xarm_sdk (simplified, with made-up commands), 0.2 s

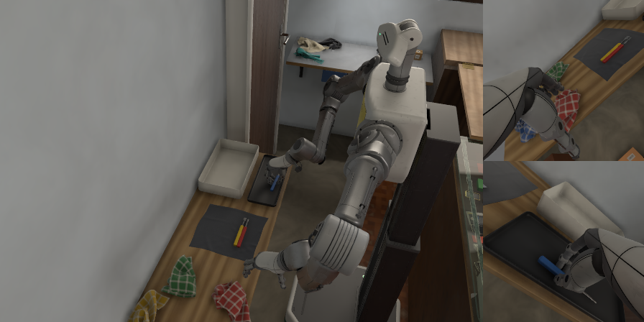R 424 -166 20, 0 0 -100, 100 4 0, 9, tips 16 38 135, 25 64 135, 7 63 135, -12 61 131. L 321 417 159, 0 0 -100, -99 17 0, 104, tips 9 10 133, 25 -112 135, 6 -113 135, -11 -113 131. Base. Camera 178 1222 1371, 21 -72 -66, -96 -29 1
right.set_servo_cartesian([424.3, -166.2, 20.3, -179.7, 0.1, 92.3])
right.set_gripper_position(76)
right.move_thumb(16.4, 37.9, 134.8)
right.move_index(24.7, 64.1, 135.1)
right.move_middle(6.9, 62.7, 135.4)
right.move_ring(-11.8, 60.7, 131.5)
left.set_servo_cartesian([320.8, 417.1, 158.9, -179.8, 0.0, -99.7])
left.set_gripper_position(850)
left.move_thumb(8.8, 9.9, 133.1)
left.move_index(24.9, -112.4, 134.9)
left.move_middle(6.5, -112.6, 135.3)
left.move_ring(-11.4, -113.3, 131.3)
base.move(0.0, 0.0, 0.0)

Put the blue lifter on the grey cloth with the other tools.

right.set_servo_cartesian([424.3, -166.4, 24.2, -179.8, 0.1, 92.3])
right.set_gripper_position(0)
right.move_thumb(17.4, 54.0, 129.8)
right.move_index(23.8, 56.7, 132.6)
right.move_middle(5.8, 58.6, 133.8)
right.move_ring(-11.7, 58.5, 130.7)
left.set_servo_cartesian([320.9, 417.0, 159.0, -179.8, 0.0, -99.7])
